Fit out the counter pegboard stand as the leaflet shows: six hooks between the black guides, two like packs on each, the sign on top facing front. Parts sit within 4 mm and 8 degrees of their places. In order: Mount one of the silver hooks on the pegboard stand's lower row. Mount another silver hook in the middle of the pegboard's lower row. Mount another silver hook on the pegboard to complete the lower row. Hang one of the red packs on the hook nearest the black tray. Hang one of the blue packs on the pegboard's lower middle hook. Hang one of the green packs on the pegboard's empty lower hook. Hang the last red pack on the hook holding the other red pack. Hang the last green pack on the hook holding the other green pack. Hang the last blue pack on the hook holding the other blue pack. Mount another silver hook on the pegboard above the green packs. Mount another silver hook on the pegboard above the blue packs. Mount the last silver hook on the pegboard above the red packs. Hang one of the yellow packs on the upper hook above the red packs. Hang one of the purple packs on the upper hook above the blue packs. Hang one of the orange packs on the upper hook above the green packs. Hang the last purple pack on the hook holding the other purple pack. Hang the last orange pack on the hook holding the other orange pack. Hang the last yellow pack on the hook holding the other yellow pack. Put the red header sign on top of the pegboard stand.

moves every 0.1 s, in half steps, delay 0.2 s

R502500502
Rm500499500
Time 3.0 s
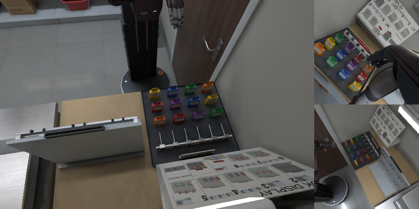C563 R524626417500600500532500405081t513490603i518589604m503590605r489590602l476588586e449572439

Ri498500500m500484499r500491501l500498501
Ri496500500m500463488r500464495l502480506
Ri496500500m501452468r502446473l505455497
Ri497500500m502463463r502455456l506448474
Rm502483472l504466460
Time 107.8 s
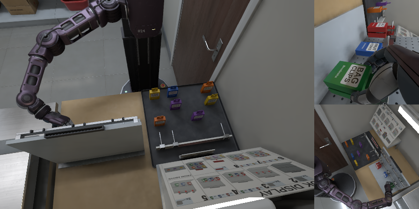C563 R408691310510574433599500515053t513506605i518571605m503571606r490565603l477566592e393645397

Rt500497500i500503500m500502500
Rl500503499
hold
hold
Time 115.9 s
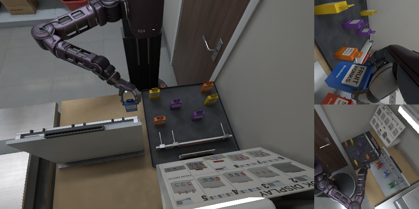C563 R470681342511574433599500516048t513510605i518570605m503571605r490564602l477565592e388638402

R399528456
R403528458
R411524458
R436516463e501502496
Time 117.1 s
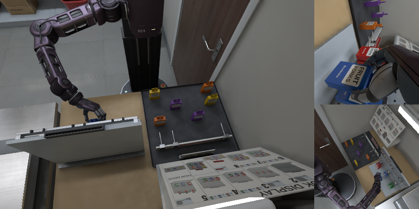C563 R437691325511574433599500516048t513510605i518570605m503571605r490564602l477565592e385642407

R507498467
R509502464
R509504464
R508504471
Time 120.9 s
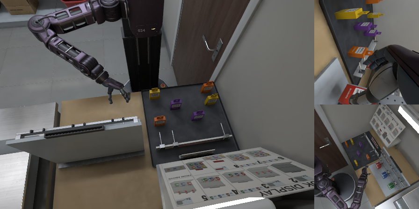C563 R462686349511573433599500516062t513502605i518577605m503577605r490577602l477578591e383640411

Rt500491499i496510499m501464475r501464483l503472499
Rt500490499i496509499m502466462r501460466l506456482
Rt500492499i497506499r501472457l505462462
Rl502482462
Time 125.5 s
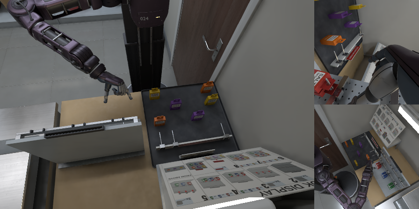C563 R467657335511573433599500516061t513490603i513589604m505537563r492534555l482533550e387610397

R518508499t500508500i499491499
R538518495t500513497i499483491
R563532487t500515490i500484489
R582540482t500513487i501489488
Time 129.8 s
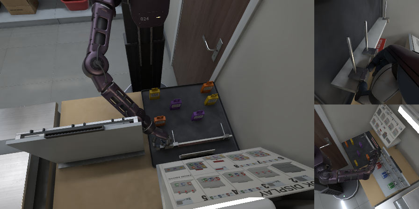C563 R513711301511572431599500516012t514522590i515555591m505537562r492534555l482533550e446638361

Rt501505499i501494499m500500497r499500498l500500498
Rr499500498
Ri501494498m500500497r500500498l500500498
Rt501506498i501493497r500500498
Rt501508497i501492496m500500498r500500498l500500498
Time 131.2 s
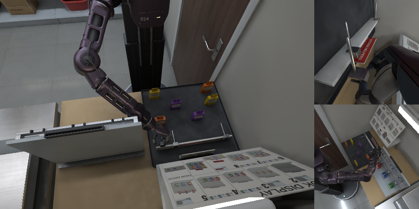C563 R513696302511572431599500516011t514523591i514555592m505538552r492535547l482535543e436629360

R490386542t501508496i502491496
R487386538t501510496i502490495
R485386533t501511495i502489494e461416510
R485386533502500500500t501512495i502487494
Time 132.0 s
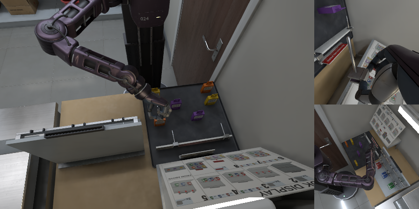C563 R507652316511572432599500516011t514523591i514555592m505538552r491536547l481535543e419601365

R415434502504500499500
R396458491
R386476482
R384486479
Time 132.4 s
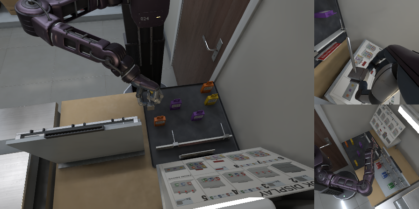C563 R494636318511573433599500516011t514523591i515554592m505538552r491536547l481535543e407594374

R386490478502500502500
R388492480e455522549
R386492480e462516546
R386490480
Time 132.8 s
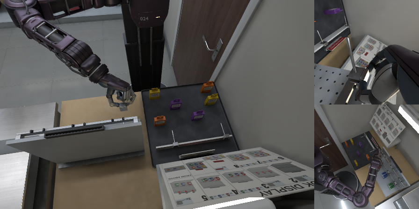C563 R471633314511574434599500516011t514523591i515554592m505538552r491536547l481535543e396599385

R384490481502500502500t500510495i502490495
R386490478t500512495i502488494
R386492478
R388492478t501512494
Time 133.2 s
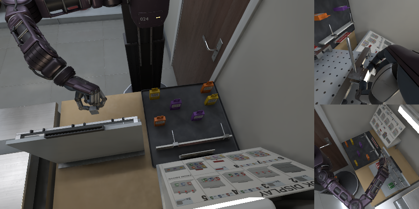C563 R447631310511575434599500516011t514523591i515555592m505538552r491536547l481535543e391602392

R388492478
R394494469e511494480
R407500455502502502500e528488457
R430504448
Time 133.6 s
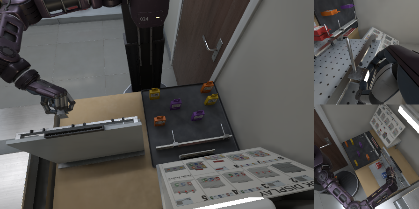C563 R424630305511575435599500516011t514523591i514555592m505538552r491536547l481535543e390603392

R457508452
R479506467
R494502485
Rt500510495i502489494
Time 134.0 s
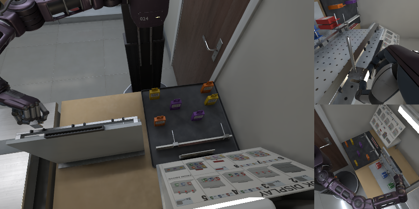C563 R411631296511576435599499516011t514523591i514555592m505538552r491536547l481535543e398602382

Rt500506497i502493496
Rt499505498i501494497
hold
hold
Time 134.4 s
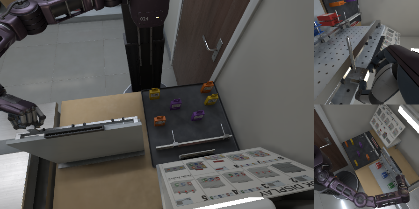C563 R410631295510576435599500516011t514523591i515555592m505538552r491536547l481535543e399602381

hold
R505496503
hold
hold
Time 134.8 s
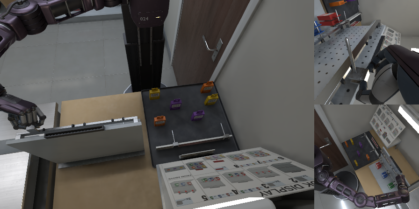C563 R411631295510576435599500516011t513523591i514555592m505538552r491536547l481535543e399602381

hold
R503500504
R501504504500500498500
R501508504502500498500
R501510506502502498500
R503510504
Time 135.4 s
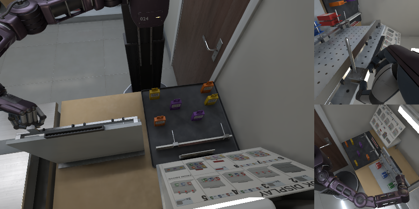C563 R411631295510576435599500516011t513523591i514555592m505538552r491536547l481535543e399602381

R503512504
R503512504
R503510504
R503510504
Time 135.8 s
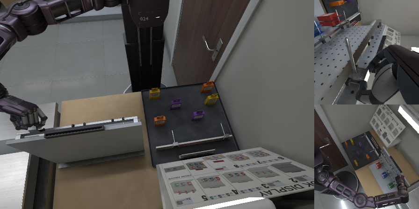C563 R410634295510576436599499515011t513523591i514555592m505538552r491536547l481535543e398603381

R503510504
R503512504
R502510502
R502506502
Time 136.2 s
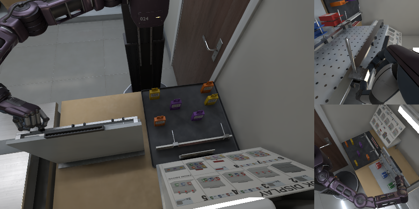C563 R410636295511576436599499515011t513523591i514555592m505538552r491536547l481535543e398604382

hold
hold
hold
hold
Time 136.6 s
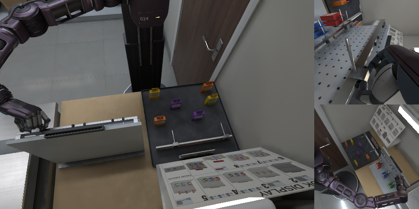C563 R410638295510576436599499515011t513523591i514555592m505538552r491536547l481535543e398605381

Rt501504498i501495498
R503498504t500501499i500498499
Rt500499500i500501500
Rt499497500i499503500
Rt499494501i499505500
hold
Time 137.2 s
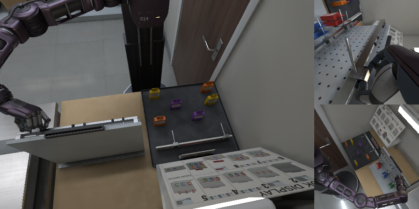C563 R410638295510576436599499515013t514522591i514557592m505538552r491536547l481535543e398605382

Rt500497500m500499503r500500501l500500501
Rm500499504
hold
Rm500500504r500498505l501498503
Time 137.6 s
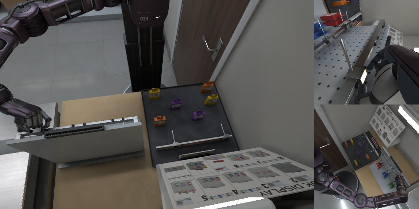C563 R410638295510576436599499515019t513517591i514561592m505537555r491536547l481535543e398605382

Rm500500505r500499504l501499503
Rm500500505l501498505
Rr500500502
hold
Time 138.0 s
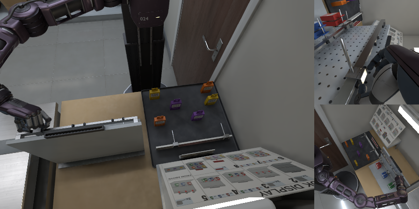C563 R410638295510576436599499515019t513517591i514561592m505537560r491535551l482534547e398605382

R501490508t501499500i500502500m500500501r500500502
R499476522l500500501
R496462541t500499500r500500502
R495454561
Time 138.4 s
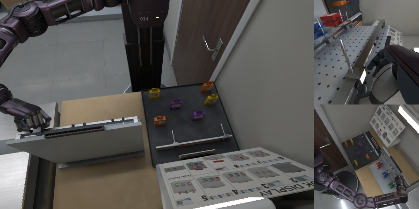C563 R410637296510576436599499515020t513517591i514562592m505537562r491534553l482533549e398605382

R498460581502500500500
R505478602504498501500
R522500610506498501500
R547520602
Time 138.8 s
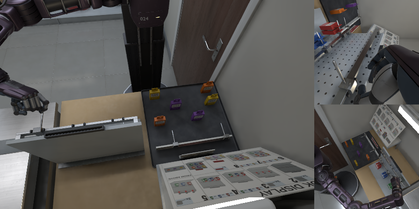C563 R409630308510576436599499514021t513516591i514563592m505537562r491534555l482533550e390604393

R575534582506498499500
R597544553506498499500
R610548531506498501500
R614550520
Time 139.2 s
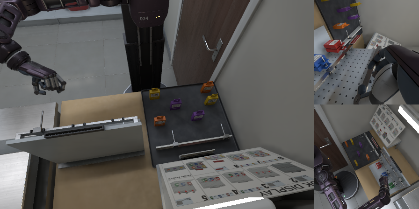C563 R422635328510578439599500515021t513516591i514563592m505537562r491534555l482533550e382609412

R616550519504500499500
R614548520504500499500
R614548520506498499500
R616550519
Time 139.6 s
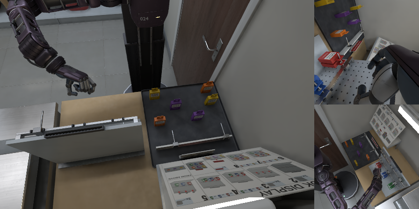C563 R443644331509580441599500515021t513516591i514563592m505537562r491534555l482533550e383609407

R616550519504498499500
R614548520504500501500
R614548520504500501500
R614546520
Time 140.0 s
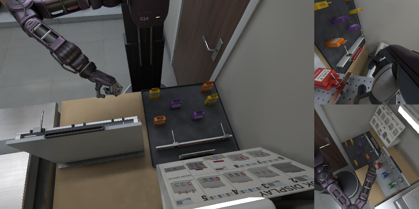C563 R466654335509582444599500515021t513516591i514563592m505537562r491534555l482533550e389610395

R613546516504498499500
R612546508e580490410
R612546490504500501500
R607540468502500502500
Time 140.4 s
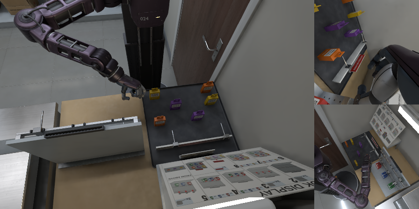C563 R488664337509584446599500516021t513516591i514563592m505537562r491534555l482533550e401612378

R604540450504500501500
R598536439
R598536435504500499500
R595536434
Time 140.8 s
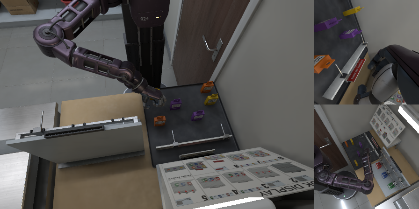C563 R508672329508585448599500516021t513516591i514563592m505537562r491534555l482533550e421614363

R589546434502500502500
R574564441
R553584448500500500500e588546491
R526598460
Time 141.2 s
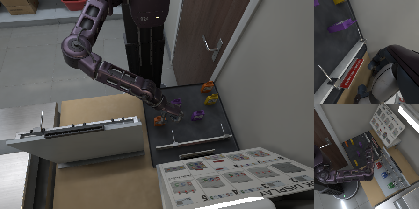C563 R525682316508587451599501517021t513516591i514563592m505537562r491534555l482533550e443618356

R510592470
R501572482
R500546488
R499522494
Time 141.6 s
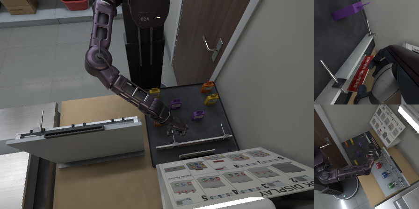C563 R529699310508587451599500517021t513516591i514563592m505537562r491534555l482533550e453630358

hold
hold
hold
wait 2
R500498502
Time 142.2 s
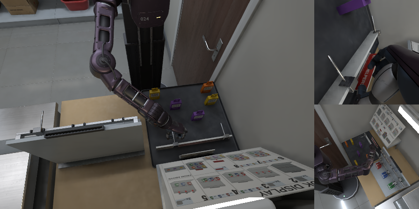C563 R529702309508587451599500517021t513516591i514563592m505537562r491534555l482533550e454633358

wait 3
R503514493500502500500
R504530483
R503538481
R502532484
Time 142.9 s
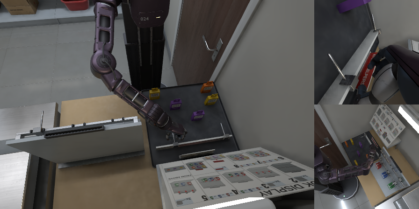C563 R529705307508587451599500516021t513516591i514563592m505537562r491534555l482533550e456636359

R502526488
R505520491
R503512495
R502506500
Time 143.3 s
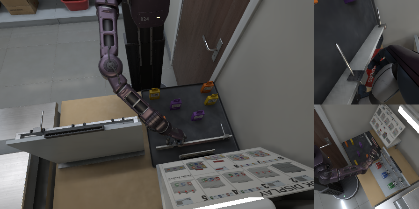C563 R529710304508587451599500516021t513516591i514563592m505537562r491534555l482533550e460642362

hold
Rt501505500i501495500
hold
hold
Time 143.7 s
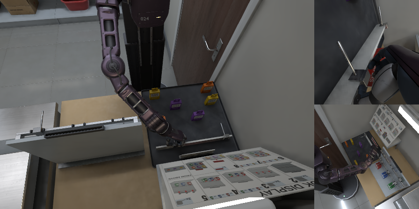C563 R529711304508587451599500516020t513517591i514562591m505537562r491534555l482533550e462644363

Ri500495500
Rt500502500i500495500
hold
Rt500503500
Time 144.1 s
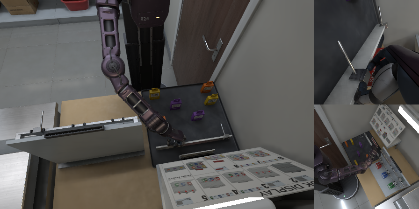C563 R529711304508587451599500516014t514521591i514557591m505537562r491534555l482533550e462644363

Rt500502499i500496499
Rt501507497i502492496m500500497r500500498l501500498
Rt501511495i502488494
Rr500500498
Rt501512496i502487495m500500497r500500498l501500498
Rr500500498
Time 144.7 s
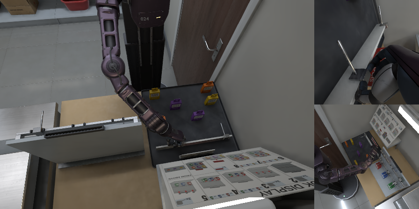C563 R529711304508587451599500516011t514522590i515555591m505537559r491534553l482533548e462644363

Rm500500497r500500498l500500498
Rt501512495m500500497r500500498l500500498
hold
R500494502m500500498r500501498l500501498
R500482502
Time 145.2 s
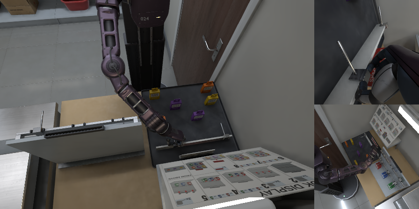C563 R529711304508587451599500516011t514522591i515555591m505537555r492534550l482533545e462644363

R502466500t501510496i502489495m500501498r500501498
R502450502t501506497i501493496r500501498l500501499
R499438506t501505498i501494497e471446478
R490426512l500501499e458430476
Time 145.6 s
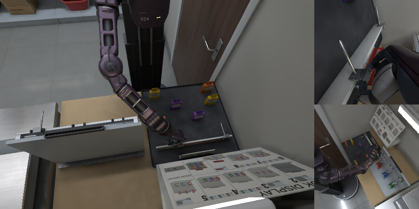C563 R529706304508587451599500516011t514522591i514554592m505537553r492535548l482534544e459640361

R481414521i501493497r500501499e450416475
R470404533502500500500t500507497i502492497
R463400538504500501500t500508497i502491496
R461396536t500510496i502490495
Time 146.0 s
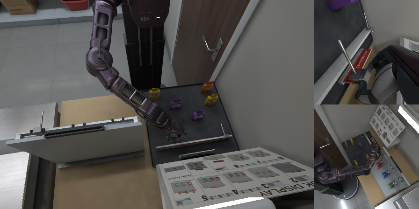C563 R527692306508586450599500516011t515522591i515555592m505538553r492536547l482535543e452628357

R460392532t500511495i501488494e436422505
R462392528t501512495i502487494e439426513
R462392528502500502500
R463390526
